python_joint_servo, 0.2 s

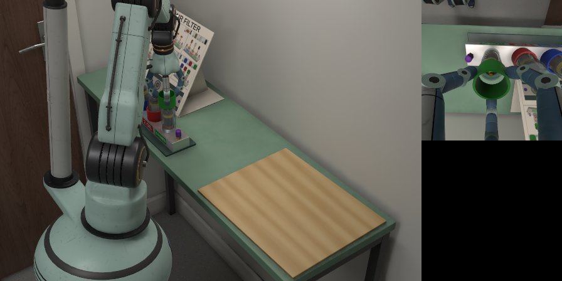R joints -48 17 108 -7 51 -10, 300 331 1015, 0 -1 -100, 47 88 -1, 48, tips 0 -32 146, 27 16 146, -28 16 146. Torso joints 283. Base. Camera -465 -1045 1991, 45 67 -59, 83 -56 -1
arm.servo_j([-0.833, 0.301, 1.884, -0.131, 0.884, -0.169])
arm.gripper.move(0.048)
arm.move_thumb(0.000, -0.032, 0.146)
arm.move_index(0.027, 0.016, 0.146)
arm.move_middle(-0.028, 0.016, 0.146)
torso.move(0.283)
base.move(0.000, 0.000, 0.000)

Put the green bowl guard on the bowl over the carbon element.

arm.servo_j([-0.830, 0.305, 1.890, -0.129, 0.871, -0.172])
arm.gripper.move(0.034)
arm.move_thumb(0.000, -0.022, 0.143)
arm.move_index(0.015, 0.008, 0.141)
arm.move_middle(-0.015, 0.007, 0.141)
